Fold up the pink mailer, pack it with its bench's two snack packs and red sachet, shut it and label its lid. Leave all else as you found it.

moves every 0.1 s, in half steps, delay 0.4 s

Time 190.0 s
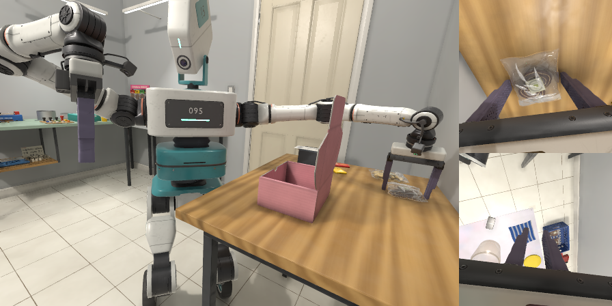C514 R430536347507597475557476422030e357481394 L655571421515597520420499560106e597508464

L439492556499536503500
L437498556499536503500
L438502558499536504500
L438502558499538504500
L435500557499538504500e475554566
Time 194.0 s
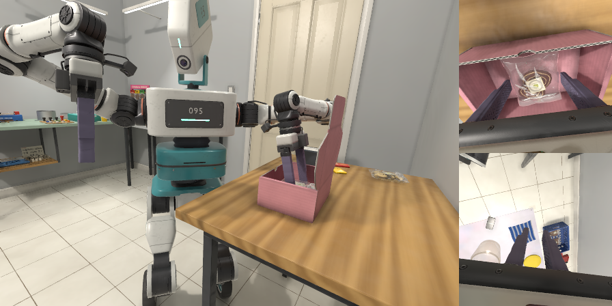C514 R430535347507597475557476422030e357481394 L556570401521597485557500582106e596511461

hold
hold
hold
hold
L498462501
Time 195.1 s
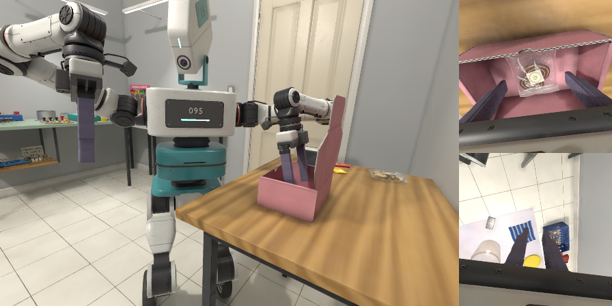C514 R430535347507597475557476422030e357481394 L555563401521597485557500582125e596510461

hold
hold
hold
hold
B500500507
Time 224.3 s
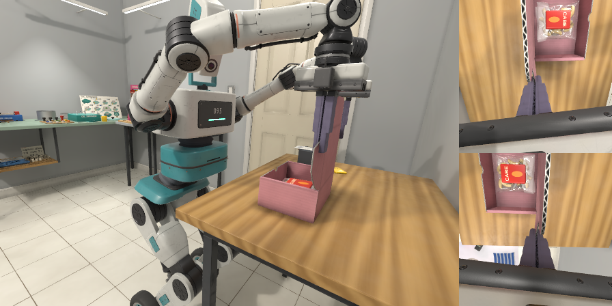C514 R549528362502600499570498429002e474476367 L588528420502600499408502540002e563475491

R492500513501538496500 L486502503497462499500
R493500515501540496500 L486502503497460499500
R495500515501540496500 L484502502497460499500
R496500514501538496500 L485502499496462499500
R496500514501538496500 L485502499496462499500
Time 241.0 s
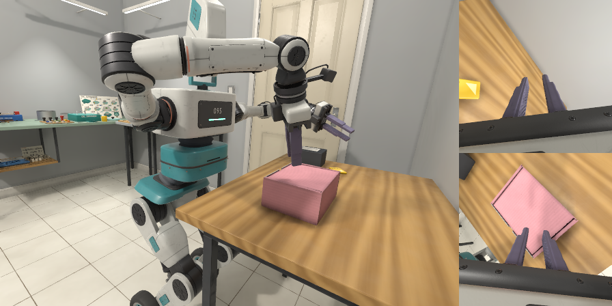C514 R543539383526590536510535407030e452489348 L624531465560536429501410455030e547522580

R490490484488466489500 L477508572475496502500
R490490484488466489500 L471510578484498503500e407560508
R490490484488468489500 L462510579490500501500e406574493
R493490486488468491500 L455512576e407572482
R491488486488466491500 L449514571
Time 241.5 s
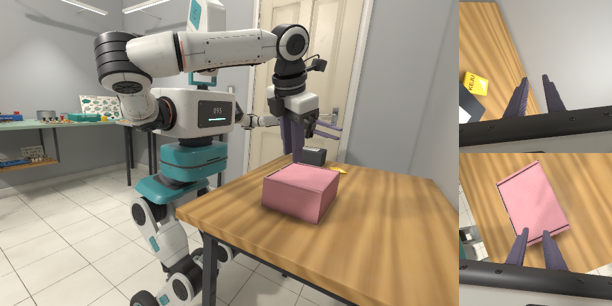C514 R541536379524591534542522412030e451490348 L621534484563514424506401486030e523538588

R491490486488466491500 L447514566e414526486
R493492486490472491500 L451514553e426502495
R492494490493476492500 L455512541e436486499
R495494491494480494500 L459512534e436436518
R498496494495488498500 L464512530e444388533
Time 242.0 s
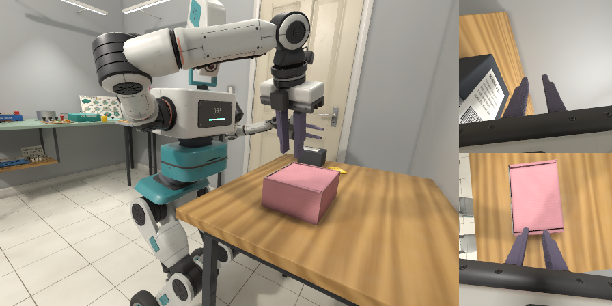C514 R538533375522592532569508428030e451490347 L609537505564510424507400493030e498553584

L468512524e460368531
R500500500 L471510521500502500500e474368522
Re500500500 L471510521e489364510
L468512522e503358501
L466514523e518364491
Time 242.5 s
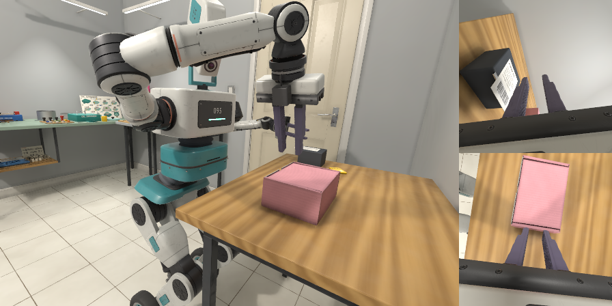C514 R537531373522593530581500442030e450490347 L597540516563510423507401492030e481533589

R500500500 L468514522e522384486
L479510518499498498500e517430488
Le507474495
hold
L500500500
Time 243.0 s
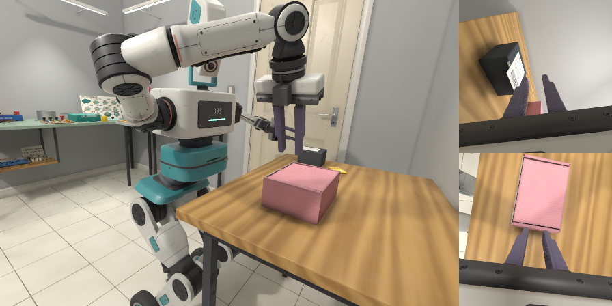C514 R537531373522593530581500442030e450490347 L588543521563511423507401492030e483497588

hold
hold
L501526497
L504550492500498500500
L511554483
L517544475
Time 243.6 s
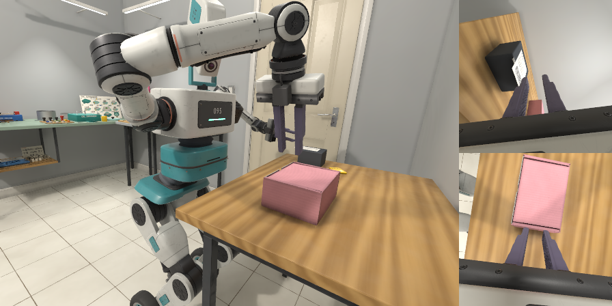C514 R537531373522593530581500442030e450490347 L586544523563510423506400492030e484494588

L522528471
L523512475503498501500
L514504485
L504500494
hold
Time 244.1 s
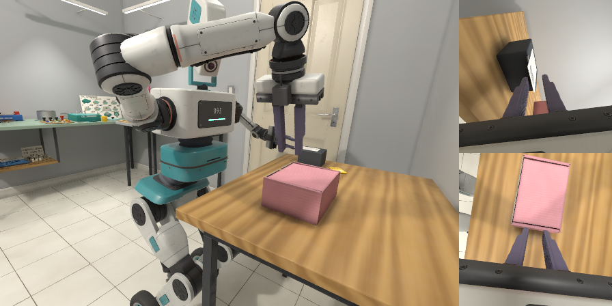C514 R537531373522593530581500442030e450490347 L589555519564509424506400493030e490505592

hold
hold
L500500500500500500470
hold
hold
hold
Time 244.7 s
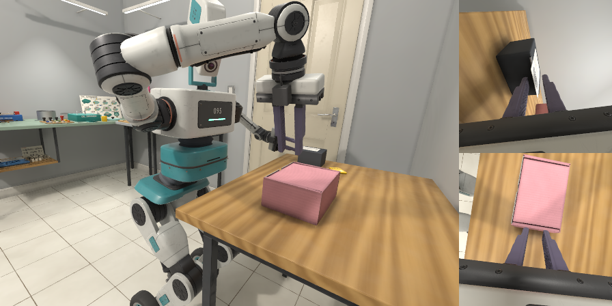C514 R537531373522593530581500442030e450490347 L592556516565511424507401492030e492507592

hold
hold
L500496500
L500480500
L500456500
L500438500
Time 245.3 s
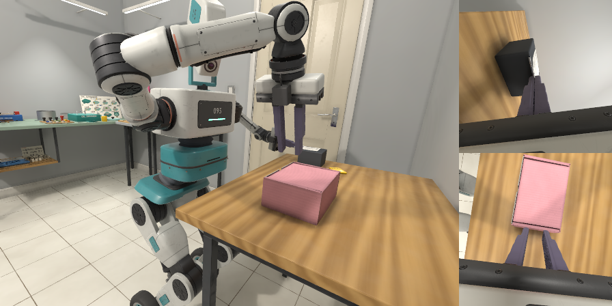C514 R537531373522593530581500442030e450490347 L592556516565510424506400493000e492507592

L499446498
L500474500
L500494500
hold
hold
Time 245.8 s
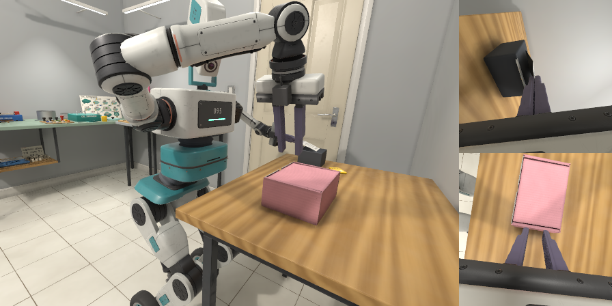C514 R537531373522593530581500442030e450490347 L592546516565511424507401492000e488498590

Le494510502
Le486528503
Le480540503
Le475544502
Le479542501
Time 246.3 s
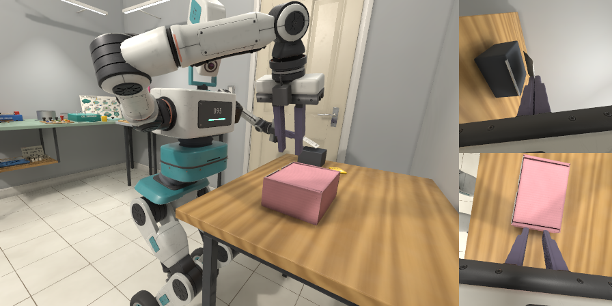C514 R537531373522593530581500442030e450490347 L592544516565511424507401492000e488498590

L501496497503504501500e496522501
L503484484510514505500e524470502
L501476468519522506500
L500478460522526507500
L496480459520528508500
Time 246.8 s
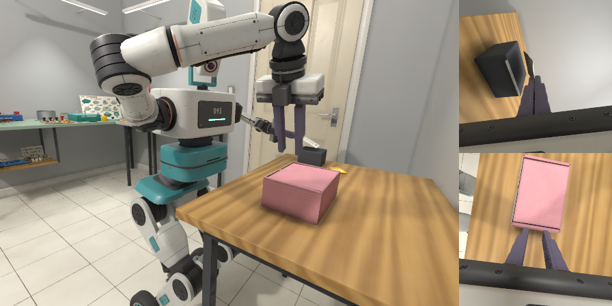C514 R537531373522593530581500442030e450490347 L592544516564511424507401492000e483509591

L492482460517530507500
L490484459515530505500
L485486459515532505500
L483486459512534504500
L480486461510534505500
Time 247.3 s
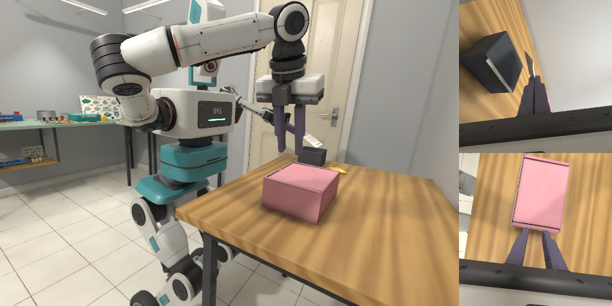C514 R537531373522593530581500442030e450490347 L591538507545529415509404473000e498490589

L478488461508534506500
L475488460506536504500
L473490461504536505500
L471490461502536506500
L469492460499536504500
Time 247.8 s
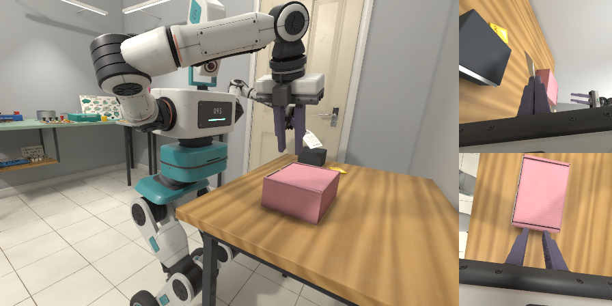C514 R537531373522593530581500442030e450490347 L588535497518541410504409460000e510483586

L469494460498536505500
L470494462496536506500
L470494462492536507500
L467496461490536508500
L469496460488534508500
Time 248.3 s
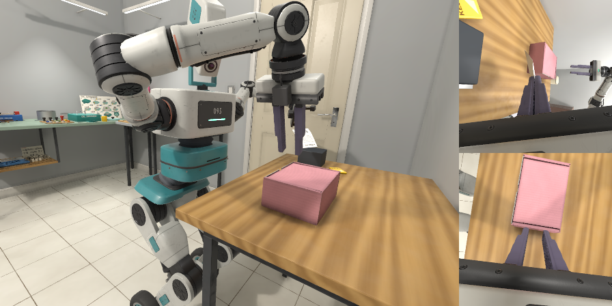C514 R537531373522593530581500442030e450490347 L579532485482544412492410457000e531488583

L470496464488532508500
L473498465486530509500
L475500464484530510500
L476500462482530510500
L475502460481528511500
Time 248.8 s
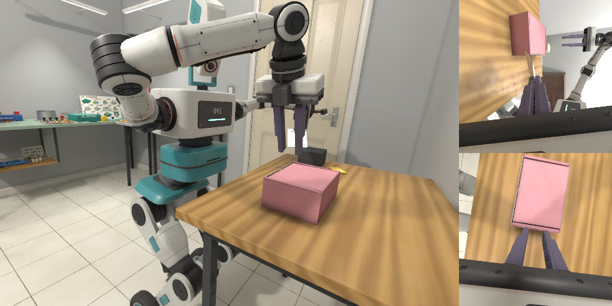C514 R537531373522593530581500441030e450490347 L571531474450535421486406468000e551512577

L478502461481526511500
L484502455482522510500
L498504435490512508500
L510506416
L515506410
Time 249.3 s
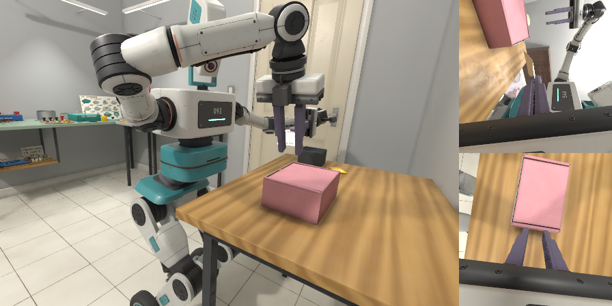C514 R537531373522593530581500441030e450490347 L564531464427517434488402487000e564541558

L510506409
L506508411
L503510414
L500510417
L496510418
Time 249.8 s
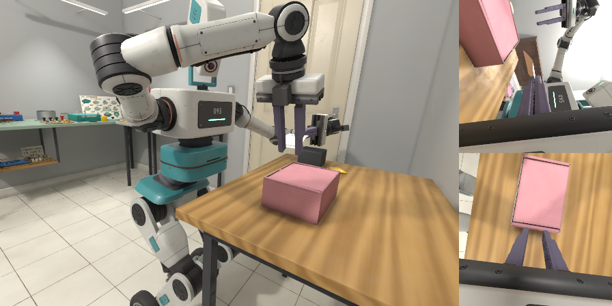C514 R537531373522593530581500441030e450490347 L565532444421510440492401494000e571549536

L493510422
L490514425
L490516429
L491516439
L494510466
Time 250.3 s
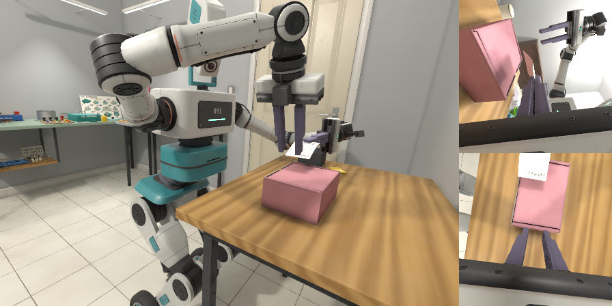C514 R537531373522593530581500442030e450490347 L565535421421510440492401494000e574549516

hold
hold
hold
R522516526 L500522500
R544532552 L500542500
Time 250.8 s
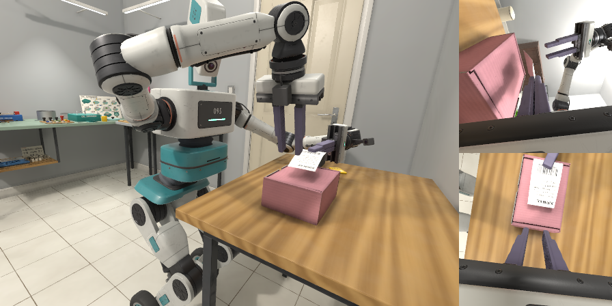C514 R537531373522593530581500442030e450490347 L563538406421510439492401494000e573549506

R554540563500502500500e548498515 L501548502
R552538562e547496517 L500540500
R549540559 L500522500
R544544552500502500500 L500508500
R529550534
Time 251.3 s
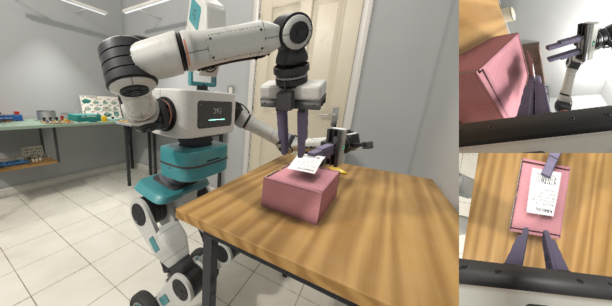C514 R543536380522593530581500441030e457491349 L563544406422510439492401494000e572552507

R514554516502502499500
R504544505
R501528502 L500500500500500500514
R499512498
R499508498
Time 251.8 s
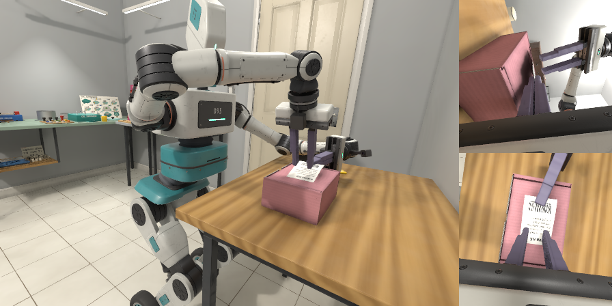C514 R554548393522593530580500440030e467494352 L563548406421510439492401494000e571553507

hold
hold
hold
L500496500
L503490501
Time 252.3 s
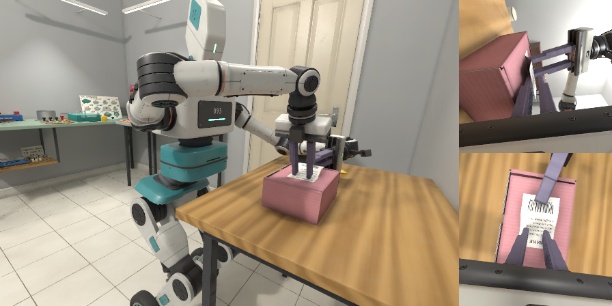C514 R554553394523593530580500440030e467496352 L563548406422510439492401494014e571553507

L513490508
L526492518
L535492526
R499504498 L540488530500500500526
R503488501 L549472536
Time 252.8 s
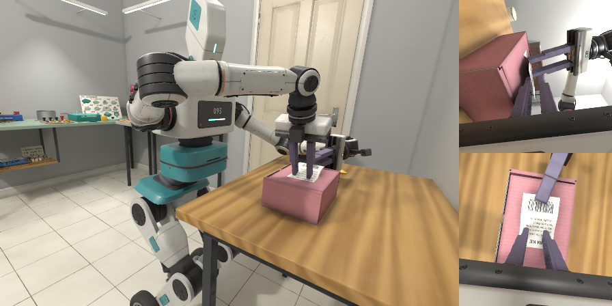C514 R554553394523592530580500440030e467496352 L563547407421510439492401494014e572552507

R507472508 L552454539
R524468532 L552444539
R540478552 L548448538
R547500560 L530470523
R542518553e546496533 L509490507
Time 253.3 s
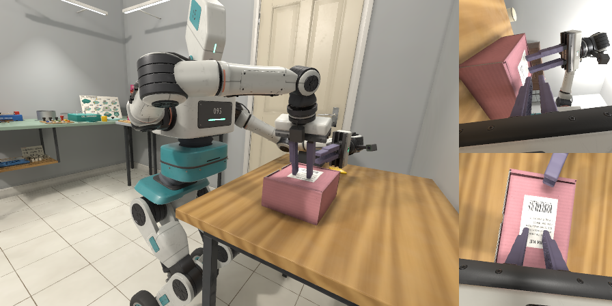C514 R555551394522593530580500440030e468494353 L574541415422510439492401494018e575546508

R527530533
R511530513
R501520502
hold
L502502499
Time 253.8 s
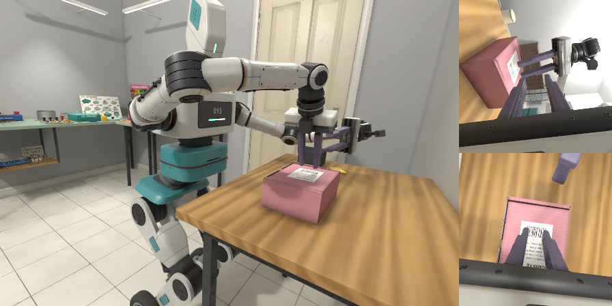C514 R564549407522593530580501440030e478493360 L582533421422510439492401494040e577540508

hold
hold
L500500500
R497500499
R494468494
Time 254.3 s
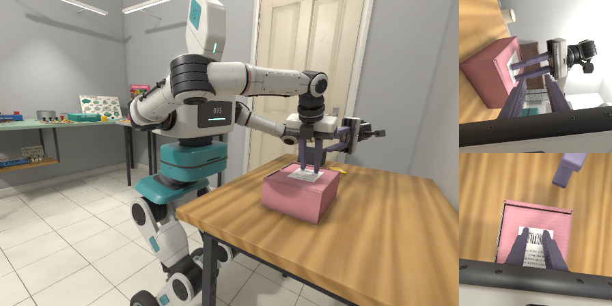C514 R565553408523593530580500440030e480494361 L582533421421510439492401494040e577540508

R483432489500500500540
R461428474500500500540
R440448456500500500540
R428462447500500500540
R426468448500500500539
R426472448
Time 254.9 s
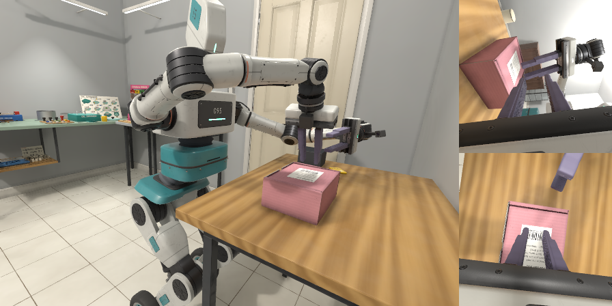C514 R562543407523593530580500440030e478491361 L582533421421510439492401494040e577540508

R426472446e427496475
R426472446e427496479
R424472446e430502482
R424472446e431506486
R426472446
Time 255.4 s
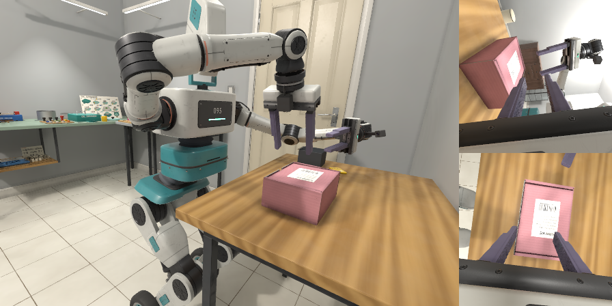C514 R541533390524592530579499439080e455488349 L582533421421510439492401494040e577540508

R426472446
R431474450
R458484470
R486496490
R500500500499500503500
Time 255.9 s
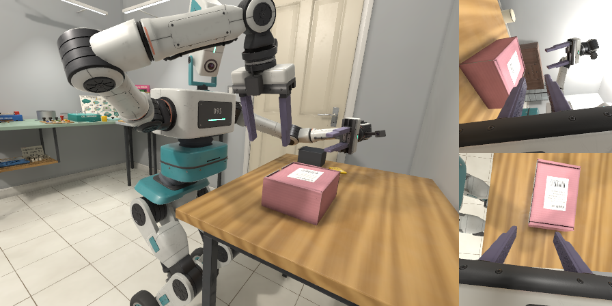C514 R520525375524592530580499439080e435490345 L582533421421510439492401494040e577540508

hold
L501494502500500500540
L502464506500500500540
L503432514500500500540
L502420529500500500540
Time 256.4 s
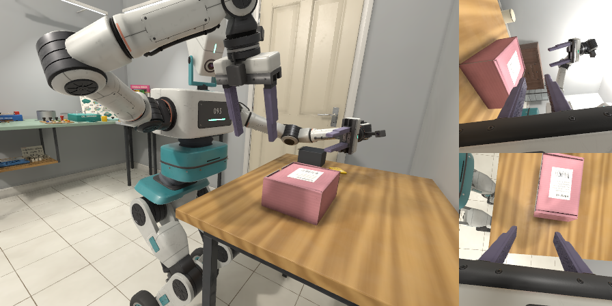C514 R515523371523593530580500440080e431491345 L582533421421510439492401494040e577540508

L501424540500500500540
L500428549500500500524
L498434547
L498460530
hold
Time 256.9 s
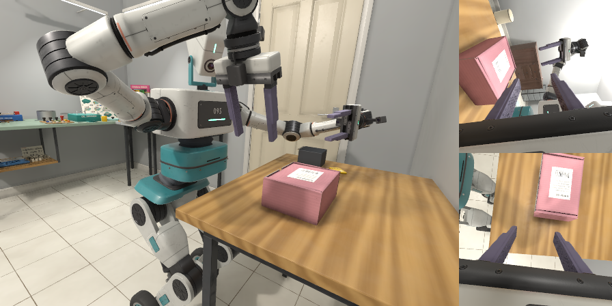C514 R515523371523593530580500439080e431491345 L583519426422510439492401494077e578535510

hold
hold
R500500500
hold
hold
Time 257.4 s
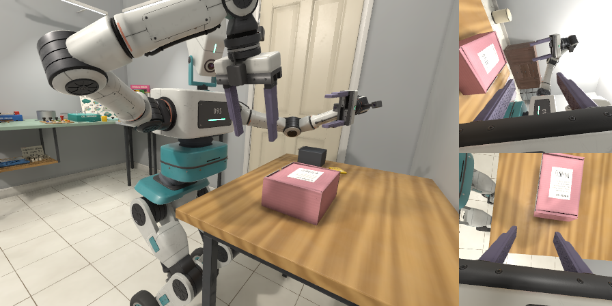C514 R515523371523593530580500439080e431491345 L582508434422510439492401494090e580531516

hold
hold
hold
hold
hold
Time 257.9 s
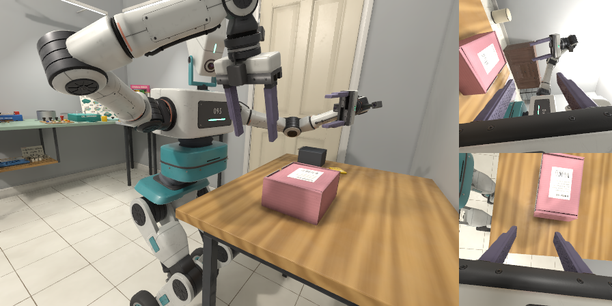C514 R515523371523593530580500439080e431491345 L582508434421510439492401494090e580531515

hold
hold
hold
hold
hold
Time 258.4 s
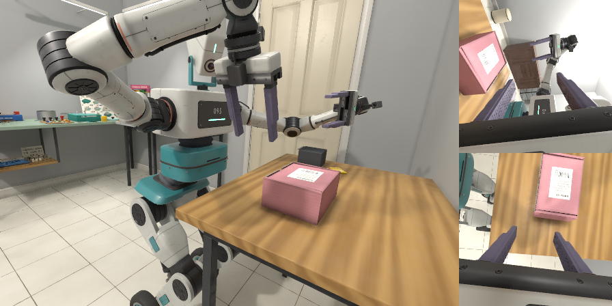C514 R515523371523593530580500439080e431491345 L582508434421510439492401494090e580531515

done
